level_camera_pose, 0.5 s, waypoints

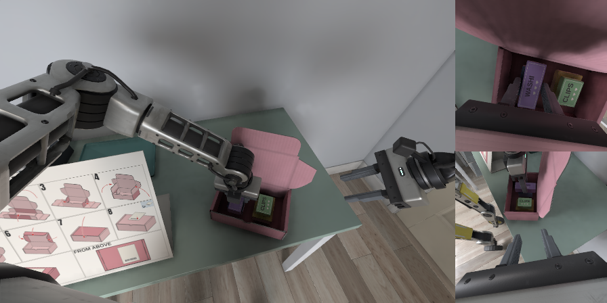R 283 415 238, -61 77 18, 8 -17 98, 40. L 30 540 282, 5 98 17, 96 0 -28, 42. Base. Head 12 50. Camera 590, 0 77 64, 100 0 0
R571604310439577518508483598040 L508635321505598517596500472042 B500500500 E500500

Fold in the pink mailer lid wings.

R569606313429568517516492598040 L505621321509598515598493484039 B499500500
